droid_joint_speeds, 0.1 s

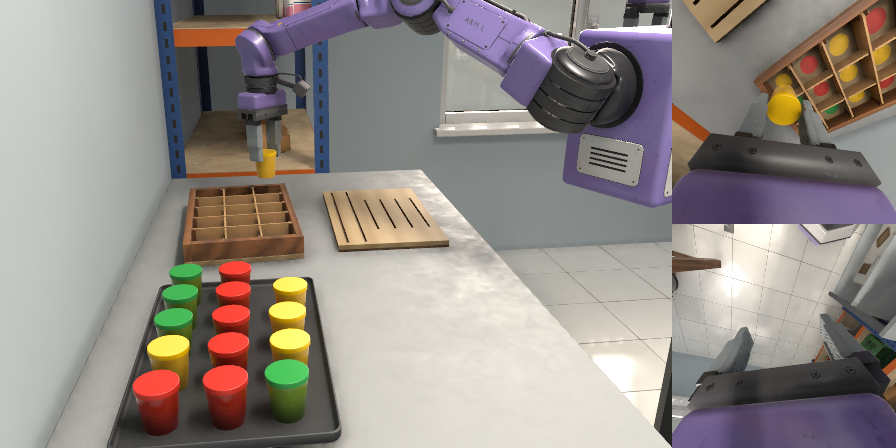R joints 169 -20 -41 109 50 -91 -19, 383 -398 301, 0 0 -100, 0 100 0, 94. L joints 120 8 -33 53 50 -85 15, 607 471 120, -1 0 -100, -39 92 0, 44. Torso joints 675. Base. Camera -525 1014 425, 79 -50 -35, -53 -85 -1

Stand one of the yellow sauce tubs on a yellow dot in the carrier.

[0.00, -0.01, 0.00, 0.00, 0.00, 0.00, 0.01, 0.00, -0.12, -0.02, 0.02, 0.09, -0.01, 0.24, -0.12, 0.56, -0.001, 0.000, 0.000, 0.00]
